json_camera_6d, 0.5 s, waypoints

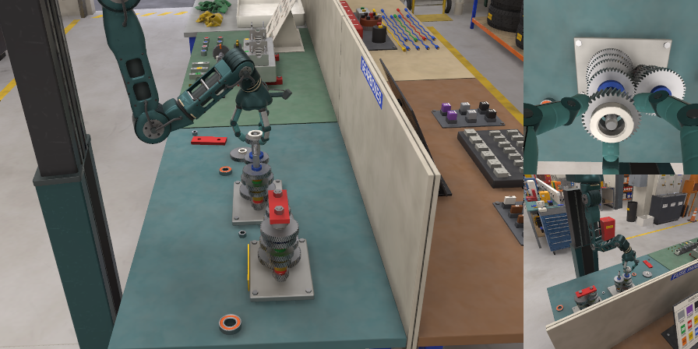R -17 -109 1595, 4 87 50, -46 46 -76, 49, tips 0 -32 152, 29 17 152, -29 17 152. Base. Camera 914, -4 -87 -50
{"arm": {"position": [-0.017, -0.109, 1.595], "rotation": [0.885, 0.201, -0.420, -0.464, 0.456, -0.760], "gripper": 0.049, "thumb": [0.000, -0.032, 0.152], "index": [0.029, 0.017, 0.152], "middle": [-0.029, 0.017, 0.152]}, "base": [0.000, 0.000, 0.000]}

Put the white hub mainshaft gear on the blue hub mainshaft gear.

{"arm": {"position": [-0.016, -0.073, 1.616], "rotation": [0.885, 0.205, -0.418, -0.464, 0.463, -0.756], "gripper": 0.046, "thumb": [0.000, -0.032, 0.152], "index": [0.029, 0.017, 0.152], "middle": [-0.029, 0.017, 0.152]}, "base": [0.000, 0.000, 0.000]}
